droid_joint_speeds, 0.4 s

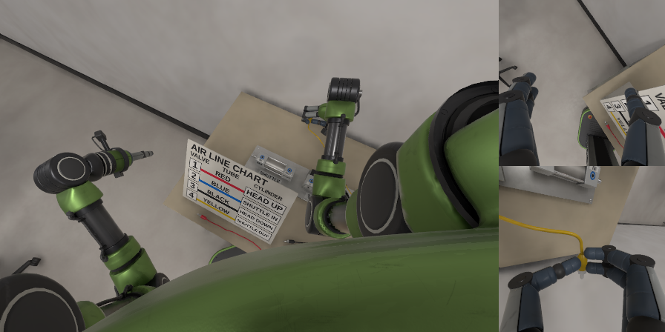R joints 29 3 111 -12 -104 -86, 488 -392 1091, 43 31 -85, 43 76 49, 4, tips 0 -10 126, 12 11 130, -12 12 130. L joints 13 -5 131 39 -101 87, 490 247 1174, 47 13 -87, 9 -99 -10, 126, tips 0 75 145, 12 -74 147, -12 -74 147. Torso joints 840. Base. Head -19 67. Camera 88 -19 1822, 37 -13 -92, -32 -95 0

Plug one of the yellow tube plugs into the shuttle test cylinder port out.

[0.02, -0.03, 0.05, 0.04, 0.01, -0.01, 1.00, 0.000, -0.010, 0.010, 0.000, 0.007, 0.005, 0.000, 0.007, 0.005, 0.00, 0.00, 0.00, 0.00, 0.00, 0.00, 0.00, 0.000, 0.000, 0.000, 0.000, 0.000, 0.000, 0.000, 0.000, 0.000, 0.000, 0.000, 0.000, 0.000, 0.00, 0.00]
